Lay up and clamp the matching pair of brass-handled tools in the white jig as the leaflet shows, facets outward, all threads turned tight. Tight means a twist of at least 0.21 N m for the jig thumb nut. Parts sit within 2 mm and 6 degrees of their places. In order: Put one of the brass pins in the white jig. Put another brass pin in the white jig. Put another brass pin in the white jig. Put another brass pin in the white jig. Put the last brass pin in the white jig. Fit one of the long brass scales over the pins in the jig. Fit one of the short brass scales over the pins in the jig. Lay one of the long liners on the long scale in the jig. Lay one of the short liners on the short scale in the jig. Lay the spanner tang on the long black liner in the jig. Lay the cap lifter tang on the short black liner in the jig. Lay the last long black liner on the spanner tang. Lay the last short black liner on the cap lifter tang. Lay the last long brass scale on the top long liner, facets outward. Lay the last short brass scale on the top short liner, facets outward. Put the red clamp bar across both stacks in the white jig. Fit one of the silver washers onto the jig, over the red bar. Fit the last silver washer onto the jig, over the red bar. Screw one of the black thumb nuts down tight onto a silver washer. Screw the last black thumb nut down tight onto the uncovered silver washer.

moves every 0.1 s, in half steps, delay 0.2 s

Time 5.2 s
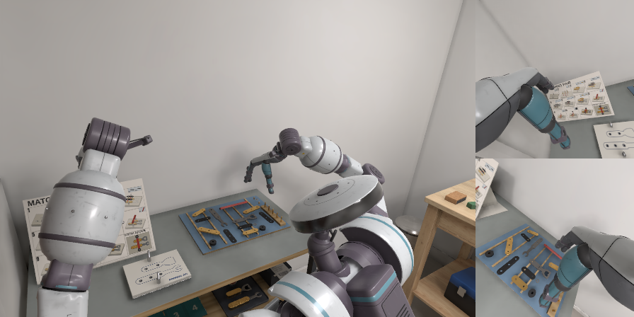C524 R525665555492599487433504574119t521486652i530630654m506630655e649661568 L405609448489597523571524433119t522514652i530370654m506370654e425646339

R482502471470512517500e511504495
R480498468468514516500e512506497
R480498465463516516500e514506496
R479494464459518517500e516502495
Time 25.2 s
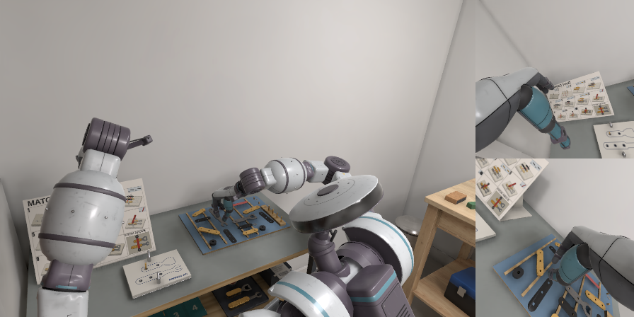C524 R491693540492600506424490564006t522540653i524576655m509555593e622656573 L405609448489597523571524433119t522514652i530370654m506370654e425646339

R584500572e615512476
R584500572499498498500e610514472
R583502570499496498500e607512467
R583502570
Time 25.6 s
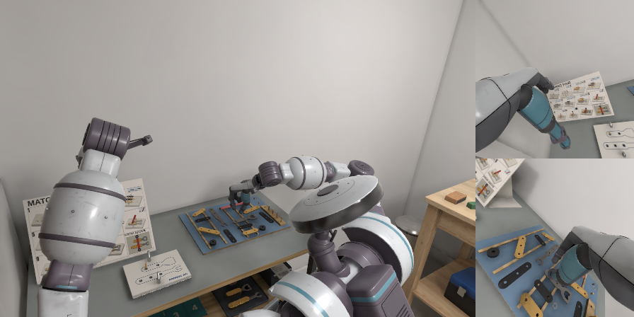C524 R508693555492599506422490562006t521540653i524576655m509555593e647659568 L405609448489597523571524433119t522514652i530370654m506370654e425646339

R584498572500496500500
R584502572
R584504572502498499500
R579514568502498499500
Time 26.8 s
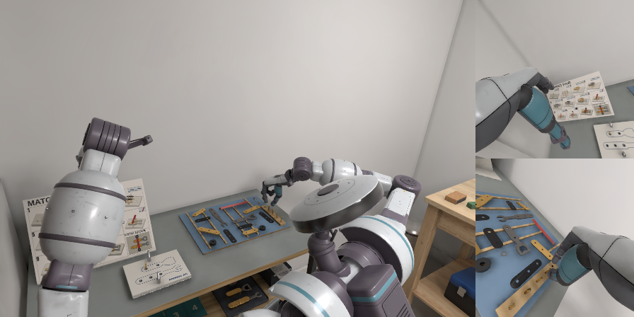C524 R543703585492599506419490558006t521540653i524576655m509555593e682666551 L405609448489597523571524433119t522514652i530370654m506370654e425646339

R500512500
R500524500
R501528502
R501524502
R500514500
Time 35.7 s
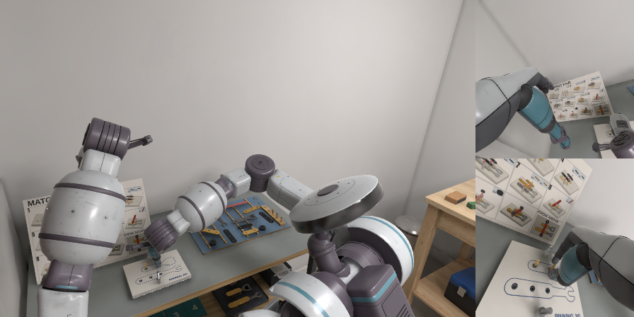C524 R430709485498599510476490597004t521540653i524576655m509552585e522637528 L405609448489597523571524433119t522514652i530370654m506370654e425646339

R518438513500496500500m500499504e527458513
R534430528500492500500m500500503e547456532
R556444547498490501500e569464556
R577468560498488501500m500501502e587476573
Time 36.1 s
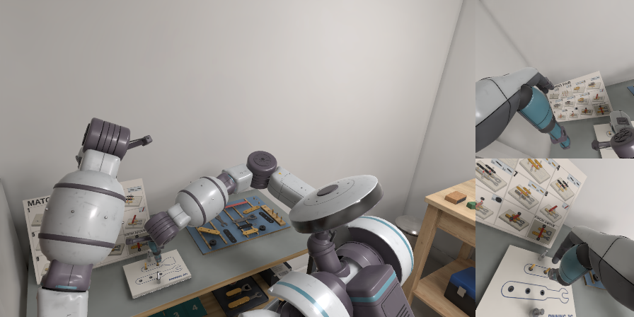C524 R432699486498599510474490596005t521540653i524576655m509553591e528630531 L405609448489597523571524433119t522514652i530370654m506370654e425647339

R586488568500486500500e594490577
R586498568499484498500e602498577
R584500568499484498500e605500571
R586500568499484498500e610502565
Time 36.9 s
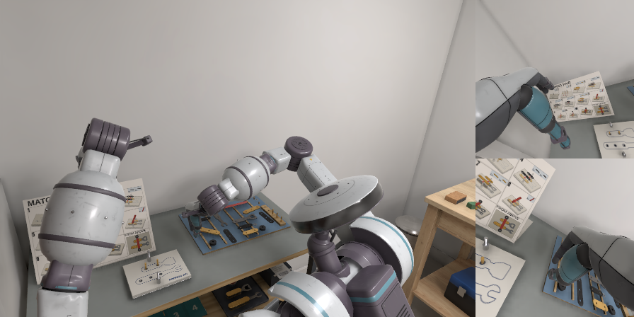C524 R466693513495599509455489588005t521540653i524576655m509554593e572628560 L405609448489597523571524433119t522514652i530370654m506370654e425646339

R586498568500484500500e637518536
R586500568499486498500e638526530
R586500568499486498500e639530520
R586502568500486500500e642532511
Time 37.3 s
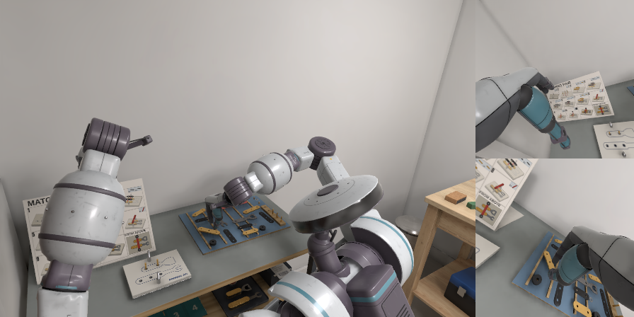C524 R484693528494599508445490583005t521540653i524576655m509554593e601632568 L405609448489597523571524433119t522514652i530370654m506370654e425646339

R586502568500484500500e646534502
R586500568500484500500
R586500568500486500500
R586500568499486498500
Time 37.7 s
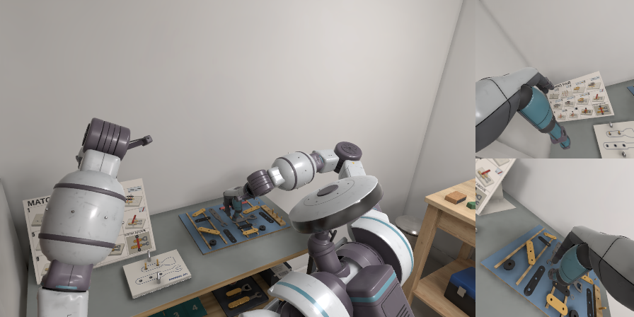C524 R502693542493599508436490576005t521540653i524576655m509554593e632640569 L405609448489597523571524433119t522514652i530370654m506370654e425646339

R585500567499484498500e630540466
R585500567500484500500
R588500567500486500500
R586502568500486500500
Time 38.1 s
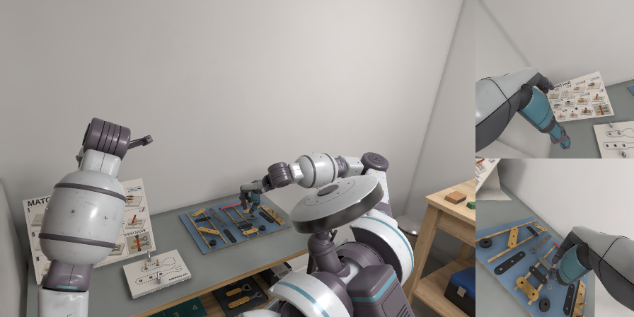C524 R520693556493600507427490568005t521540653i524576655m509554593e660649563 L405609448489597523571524433119t522514652i530370654m506370654e425647339

R586506568500486500500
R582514566500488500500
R567530552
R548542538
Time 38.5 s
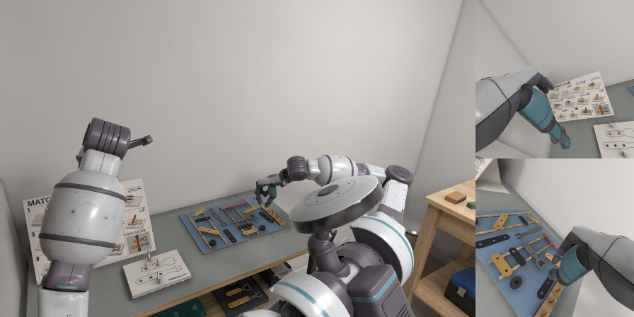C524 R538694571492599506421490560005t521540653i524576655m509554593e681660552 L405609448489597523571524433119t522514652i530370654m506370654e425647339

R525542520501500497500
R507528507
R500514500
R499504498
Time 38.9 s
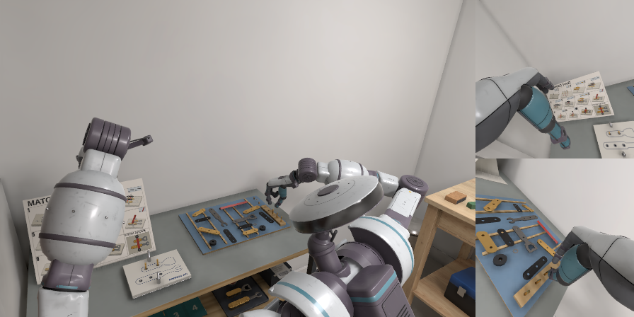C524 R547702578492600506419490559005t521540653i524576655m509554593e687664548 L405609448489597523571524433119t522514652i530370654m506370654e425646339

hold
hold
R500512500
R500524500
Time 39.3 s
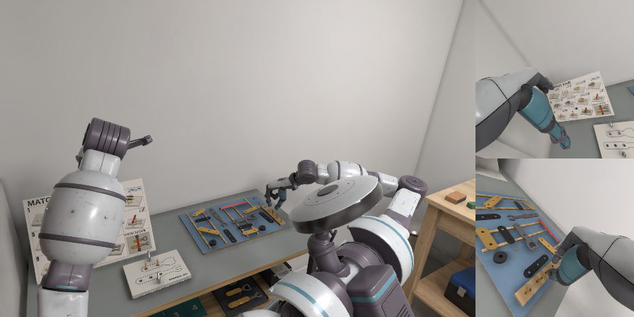C524 R547702577492600506420490559005t521540653i524576655m509554593e687664548 L405609448489597523571524433119t522514652i530370654m506370654e425646339

R500528500
R500526500
hold
R500504500
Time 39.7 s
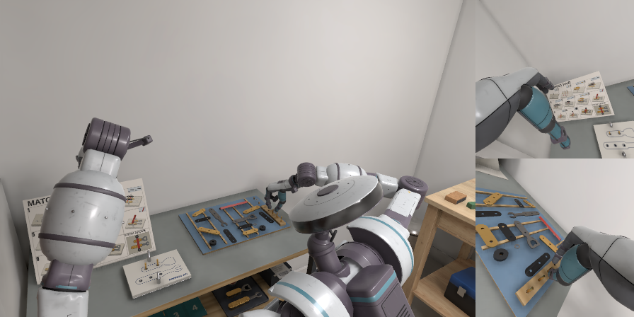C524 R547707577492600506420490559005t521540653i524576655m509554593e687665547 L405609448489597523571524433119t522514652i530370654m506370654e425646339

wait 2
Rt500503500i500498500
Rt500504500i500496500
Rt500504500
Rt500504500i500496500
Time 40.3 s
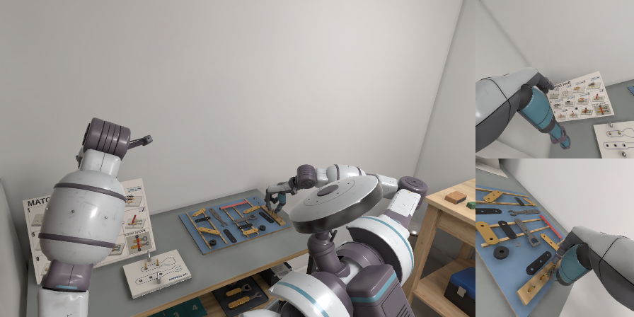C524 R547708577492600506420490559003t521542653i524575655m509554593e687665547 L405609448489597523571524433119t522514652i530370654m506370654e425646339

Rt500504500i500496500
Rt500504500i500496500
Rt500504500i501495500
Rt500502499i500497499
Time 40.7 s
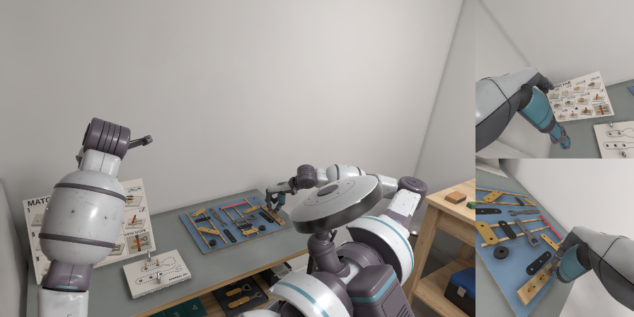C524 R547708577492600506420490559000t521546653i524571655m509554593e687665547 L405609448489597523571524433119t522514652i530370654m506370654e425646339

Rt501507497i501492497m500500497
Rt501513495i502488495m500499496
R500494500t502513495i502488495m500499496
R500478500t502513496i502488496m500500496
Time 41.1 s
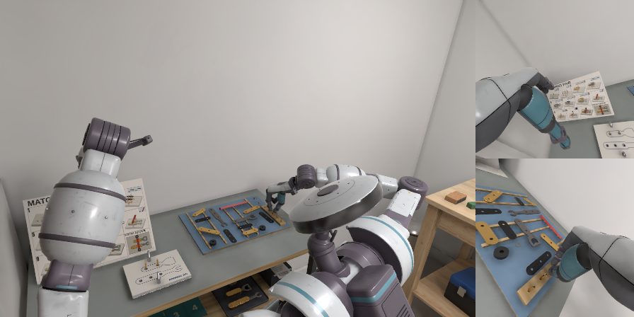C524 R547708577492600506420490559000t521547653i525569655m509554591e687665547 L405609448489597523571524433119t522514652i530370654m506370654e425646339

R495458496m500500496
R484442486m500500496
R465440468500504500500i502487495m500500496e466470524 Le500502500
R439454446500510500500e440458540
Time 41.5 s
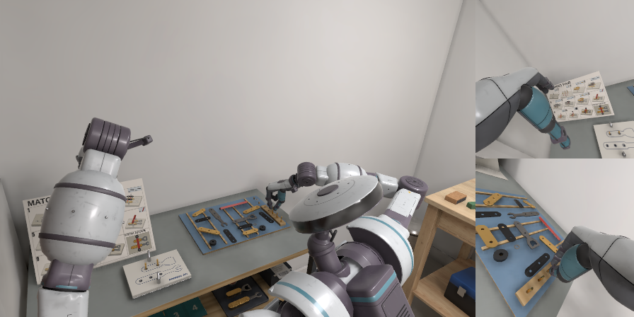C524 R546702577492600506420490559000t521548652i525569655m509554586e686663548 L405609448489597523571524433119t522514652i530370654m506370654e425646339

R422472434500514500500m500500496e416452551
R415490426500516500500e404452554
R414498425500514500500e393450552
R416500423500514500500m500502498e381448548
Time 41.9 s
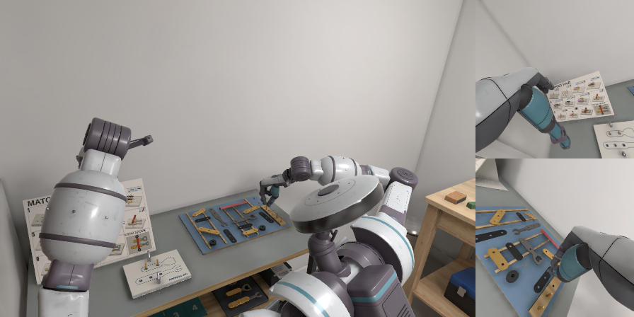C524 R533694565493600506424490565000t521548653i525568655m509554581e670654558 L405609448489597523571524433119t522514652i530370654m506370654e425647339

R415498423500514500500e373450543
R415498423500514500500e363450535
R415500423500514500500e355452526
R414500425500514500500e353454518
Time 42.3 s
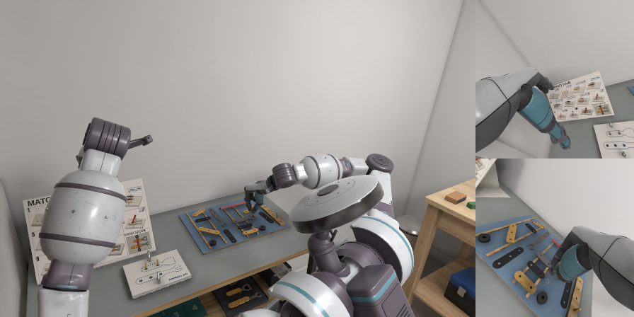C524 R516694549493600507432490572000t521548653i525568655m509556579e644643567 L405609448489597523571524433119t522514652i530370654m506370654e425647339

R415500423500514500500e349460509
R415500423500514500500e346460496
R415500423500514500500e349462487
R417500425500516500500e350468477
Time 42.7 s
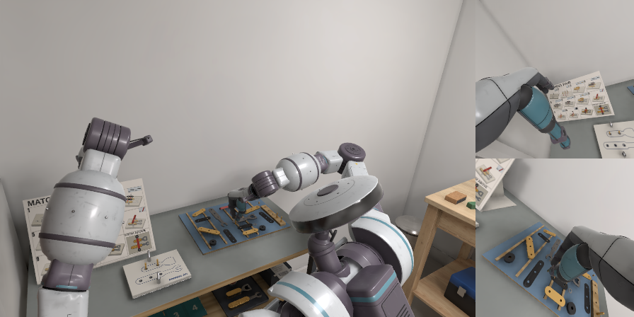C524 R498694533494600508440490579000t521548653i525568655m509556579e612634569 L405609448489597523571524433119t522514652i530370654m506370654e425647340

R417500425501516502500e355474469
R415500423501514502500e358478460
R415498423500514500500e362480451
R415500423500514500500e370482445
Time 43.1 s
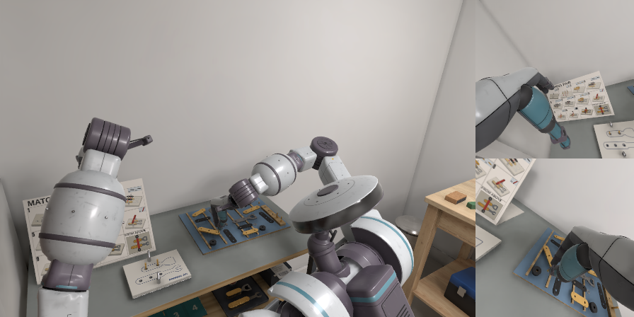C524 R480694517495599509450490586000t521548653i525568654m509556579e581628563 L405609448489597523571524433119t522514652i530370654m506370654e425647340

R417500425501514502500e377490441
R417500425500514500500e384494437
R417500425500514500500e389496431
R417500425500514500500e392502424
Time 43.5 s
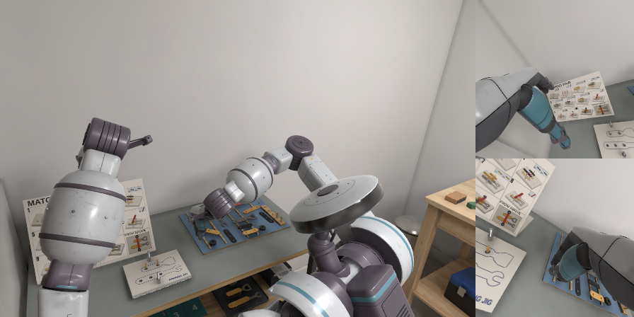C524 R463694501496599509459490591000t521548653i525568654m509556579e554626550 L405609448489597523571524433119t522514652i530370654m506370654e425647339

R417500425501514502500e398502418
R415500423499514503500e406502416
R417504425501514502500
R419512426501512502500
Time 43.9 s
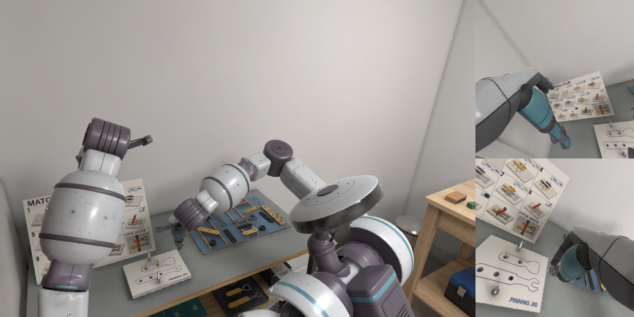C524 R445694485498600510469490595000t521548653i525568654m509556579e532626533 L405609448489597523571524433119t522514652i530370654m506370654e425647339

R431528437e432524427
R451546457499502503500e455526453
R474548478
R491534494
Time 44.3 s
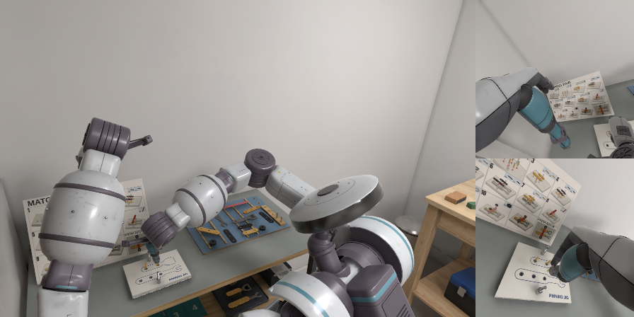C524 R429698471498599510476490596000t521548653i525568654m509556579e517631518 L405609448489597523571524433119t522514652i530370654m506370654e425647339

R500516500500500500500t503513496i502488496
hold
hold
hold
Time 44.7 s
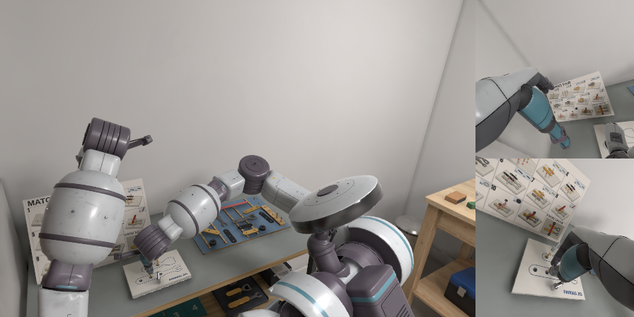C524 R427704469498600510476490597000t521548653i525569655m509556579e515634517 L405609448489597523571524433119t522514652i530370654m506370654e425647340

hold
R500502500
R500504500
R500506500
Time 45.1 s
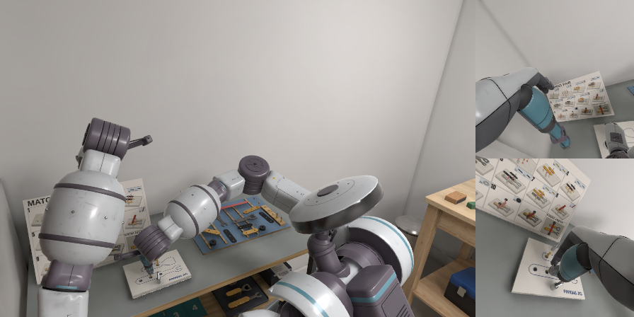C524 R427704469498600510476490597000t521548653i525569655m509556579e515634517 L405609448489597523571524433119t522514652i530370654m506370654e425647340

hold
R500504500
R500504500
R500504500
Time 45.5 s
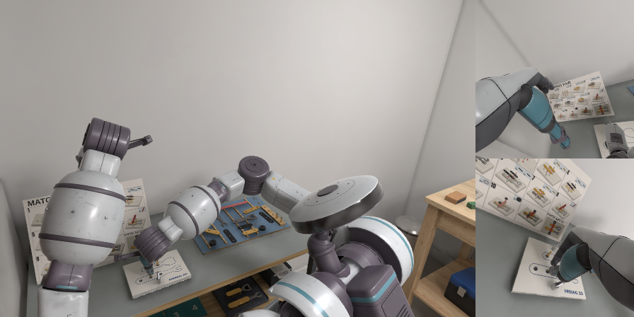C524 R427705469498600510476490597000t521548653i525569655m509556579e515634517 L405609448489597523571524433119t522514652i530370654m506370654e425647340

R500504500
R500506500
R500508500e497522507
R500510500e498532511
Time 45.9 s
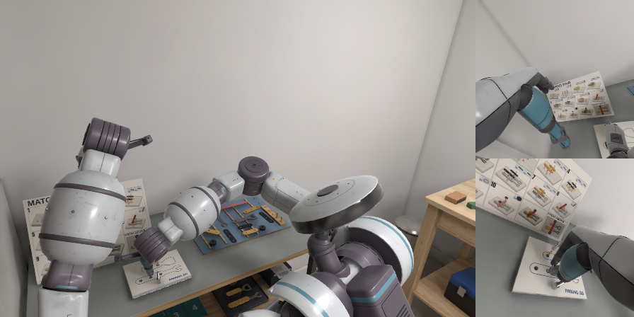C524 R427706469498600510476490597000t521548653i525569655m509556579e515635517 L405609448489597523571524433119t522514652i530370654m506370654e425647340

R501512502e496532509
R498510501
R500504500
R500502500
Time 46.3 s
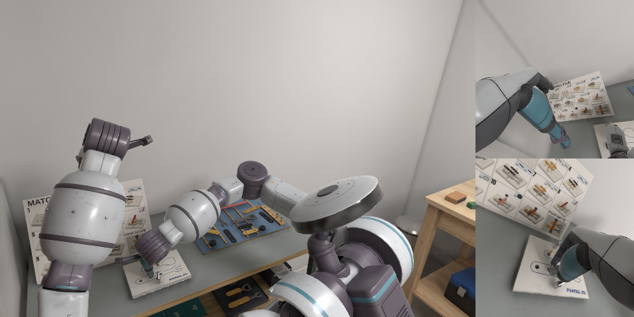C524 R427708469498600510476490597000t521548653i525569655m509556579e514641518 L405609448489597523571524433119t522514652i530370654m506370654e425647340

hold
hold
R500502500
Rt503509497i502491497
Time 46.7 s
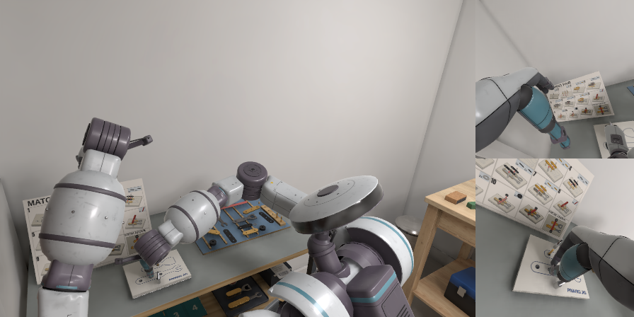C524 R427708469498600510476490597000t521548653i525569655m509556579e514641518 L405609448489597523571524433119t522514652i530370654m506370654e425647340

Rt501503499i501497499
Rt500499500i499500500
Ri500501500
Rt500499500i500501500
